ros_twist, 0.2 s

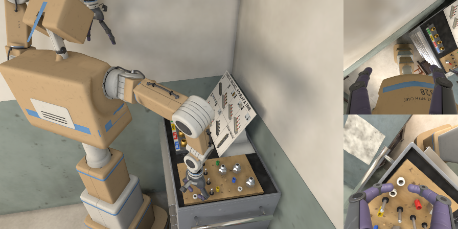R -14 -537 38, 0 0 -100, 34 94 0, 28, tips 0 -22 130, 0 22 131. L 295 60 535, 0 0 -100, 0 -100 0, 126, tips 0 75 146, 0 -74 147. Base. Camera -552 -729 941, 69 36 -63, 42 -91 -6

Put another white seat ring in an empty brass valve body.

right_twist: {linear: {x: -0.001, y: -0.004, z: -0.072}, angular: {x: 0.00, y: 0.00, z: 0.00}}
right_gripper: {position: 0.028}
right_thumb: {thumb_x: 0.000, thumb_y: 0.000, thumb_z: 0.000}
right_index: {index_x: 0.000, index_y: 0.000, index_z: 0.000}
left_twist: {linear: {x: 0.000, y: 0.000, z: 0.000}, angular: {x: 0.00, y: 0.00, z: 0.00}}
left_gripper: {position: 0.126}
left_thumb: {thumb_x: 0.000, thumb_y: 0.000, thumb_z: 0.000}
left_index: {index_x: 0.000, index_y: 0.000, index_z: 0.000}
cmd_vel: {linear: {x: 0.000, y: 0.000}, angular: {z: 0.00}}
